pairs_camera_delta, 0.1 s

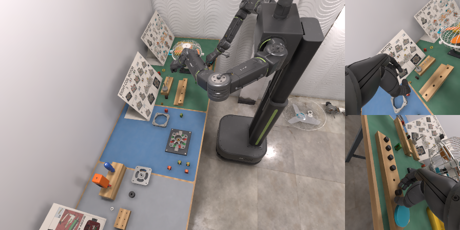R 306 -413 1583, -4 41 91, -90 39 -22, 26, tips 13 20 104, 20 58 105, 5 59 105, -8 34 56, -18 33 50. L 34 -269 1178, 15 45 88, 89 33 -32, 12, tips 14 -22 90, 15 -56 92, 5 -37 62, -8 -34 55, -18 -34 49. Base. Camera 1127, -9 -57 -82

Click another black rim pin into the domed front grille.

R: position x=+0 y=+2 z=+2 rotation rx=+0.0 ry=+0.0 rz=+0.0 grip=-1 thumb thumb_x=+0 thumb_y=+0 thumb_z=+0 middle middle_x=+0 middle_y=+0 middle_z=+0 ring ring_x=+0 ring_y=+0 ring_z=-1 little little_x=+0 little_y=+0 little_z=+0 | L: position x=+0 y=+0 z=+0 grip=-1 thumb thumb_x=+0 thumb_y=+0 thumb_z=+0 index index_x=+0 index_y=+0 index_z=+0 middle middle_x=+0 middle_y=+0 middle_z=+0 ring ring_x=+0 ring_y=+0 ring_z=+0 little little_x=+0 little_y=+0 little_z=+0 | base forward=+0 left=+0 turn_left=+0.0
